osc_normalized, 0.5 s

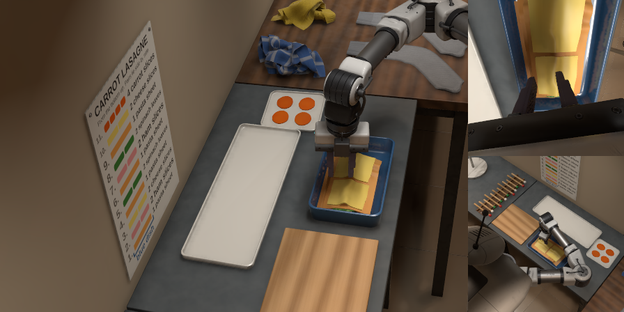R 621 62 878, 2 -1 -100, -98 -18 -2, 32. Base. Camera 404 1284 1980, 27 -72 -64, -96 -28 -9

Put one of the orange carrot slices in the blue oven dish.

[0.231, -0.413, 0.011, -0.001, 0.012, 0.564, 0.51, 0.000, 0.000, 0.000]
